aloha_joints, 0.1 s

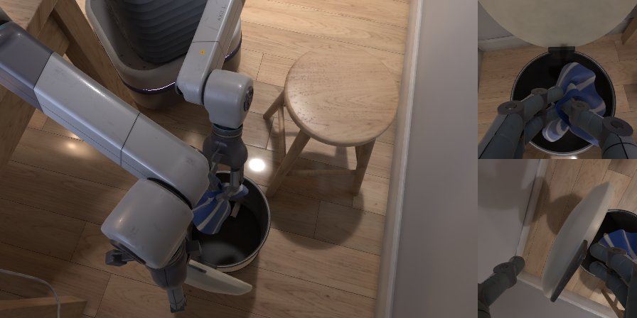R joints 99 23 -95 49 78 -69 -128, 856 -302 603, 15 -8 -98, -91 37 -17, 75, tips 0 -47 145, 12 45 146, -12 46 147. L joints 58 -15 -54 46 15 -46 88, 739 -164 478, 43 -37 -83, -78 -61 -13, 0, tips 0 11 145, 12 -2 147, -12 -1 146. Torso joints 78. Camera 924 -228 1217, -29 17 -94, 51 86 0
[1.018, -0.256, -0.947, 0.810, 0.260, -0.807, 1.527, 0.00, 0.000, 0.011, 0.145, 0.012, -0.002, 0.147, -0.012, -0.001, 0.146, 1.725, 0.396, -1.660, 0.852, 1.369, -1.197, -2.237, 0.59, 0.000, -0.047, 0.145, 0.012, 0.045, 0.146, -0.012, 0.046, 0.147, 0.078]

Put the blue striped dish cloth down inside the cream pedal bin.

[1.000, -0.266, -0.939, 0.716, 0.295, -0.672, 1.524, 0.00, 0.000, -0.017, 0.128, 0.012, 0.022, 0.133, -0.012, 0.018, 0.135, 1.723, 0.393, -1.661, 0.845, 1.369, -1.196, -2.240, 0.59, 0.000, -0.046, 0.145, 0.012, 0.045, 0.146, -0.012, 0.046, 0.146, 0.079]
